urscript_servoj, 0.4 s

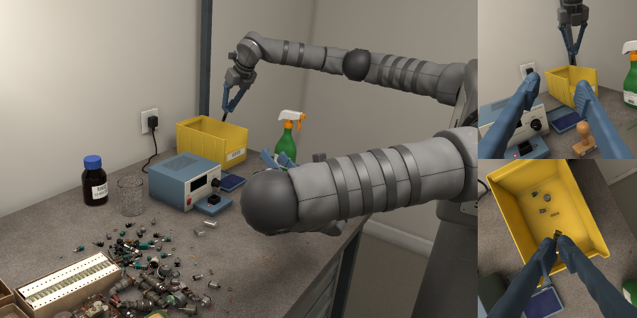R joints 89 27 -82 52 -143 94 25, 792 -312 212, 38 -18 -91, -46 -89 -2, 2. L joints 78 34 -126 125 -31 -85 -53, 500 -13 205, 77 -61 15, -55 -77 -33, 45. Camera 177 941 642, 37 -83 -41, -90 -43 6
servoj([1.5452, 0.4641, -1.4271, 0.8997, -2.4983, 1.6448, 0.4369]) # right
rq_move(250) # right
servoj([1.3660, 0.6004, -2.1987, 2.1847, -0.5464, -1.4844, -0.9256]) # left
rq_move(163) # left

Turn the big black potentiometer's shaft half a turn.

servoj([1.5595, 0.3936, -1.4687, 0.7690, -2.5194, 1.6443, 0.4978]) # right
rq_move(255) # right
servoj([1.3666, 0.6005, -2.1993, 2.1846, -0.5474, -1.4837, -0.9252]) # left
